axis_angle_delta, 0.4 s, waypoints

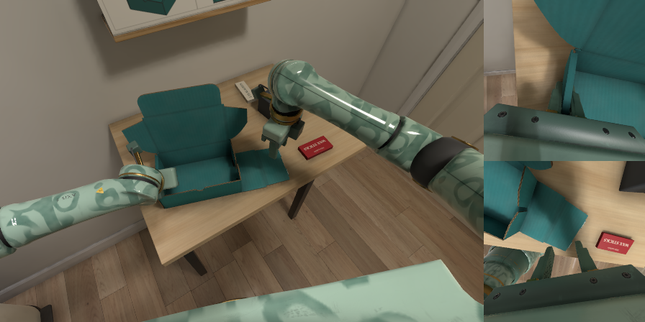R 475 -176 109, 3 -1 -100, 70 -71 3, 40. L 492 147 24, 58 1 -81, 3 -100 0, 10. Base. Head -10 55. Camera 118 -14 596, 56 -10 -82, -18 -98 0

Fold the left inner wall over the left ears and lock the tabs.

right position: 0.3 -2.4 -2.4; rotation: 0.01 0.01 -1.00 14.5; gripper: 4.0
left position: -0.1 0.4 -1.1; rotation: 0.21 -0.97 -0.09 1.6; gripper: 0.9
base: 0.0 0.0 0.0
head: -0.1 0.0
